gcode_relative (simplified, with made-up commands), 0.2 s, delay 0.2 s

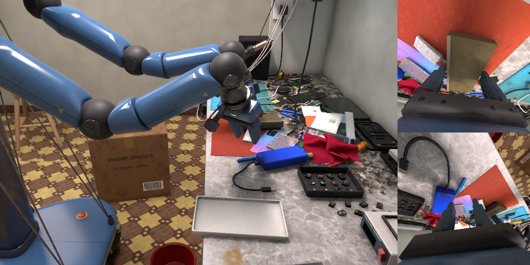R 733 -151 83, 28 37 -88, -80 60 0, 41. L 775 60 36, 34 0 -94, -12 99 -4, 80. Camera 631 -881 474, -3 88 -47, 100 3 0

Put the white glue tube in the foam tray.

T1 G91 G1 X2.6 Y12.1 Z-0.5 A0.0 B0.0 C1.2 S41.1
T2 G91 G1 X-0.5 Y0.5 Z10.8 A0.0 B0.0 C0.0 S84.5
